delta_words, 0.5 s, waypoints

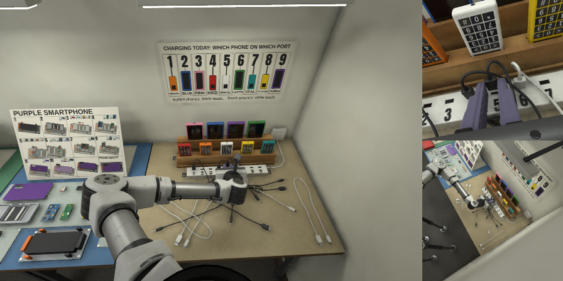R 70 665 532, -3 52 86, 100 -1 4, 15. Base. Head -3 44. Camera 725, 0 69 72, 100 0 0

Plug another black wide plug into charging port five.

R down 7 away 1 tipaway 1 close 15 B500500500
